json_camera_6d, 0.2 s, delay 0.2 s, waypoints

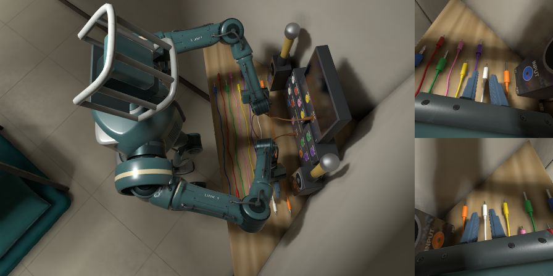R 256 223 1097, 22 92 33, -97 25 -5, 21. L 197 -228 1280, -5 -51 86, 99 -11 -1, 23. Base. Camera 1981, -5 -35 -94
{"right": {"position": [0.256, 0.223, 1.097], "rotation": [0.124, 0.304, -0.945, -0.967, 0.250, -0.046], "gripper": 0.021}, "left": {"position": [0.197, -0.228, 1.280], "rotation": [-0.100, -0.854, -0.511, 0.994, -0.110, -0.010], "gripper": 0.023}, "base": [0.000, 0.000, 0.000]}

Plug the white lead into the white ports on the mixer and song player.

{"right": {"position": [0.259, 0.228, 1.108], "rotation": [0.038, 0.327, -0.944, -0.992, 0.126, 0.004], "gripper": 0.021}, "left": {"position": [0.197, -0.229, 1.280], "rotation": [-0.096, -0.854, -0.511, 0.995, -0.104, -0.014], "gripper": 0.023}, "base": [0.000, 0.000, 0.000]}
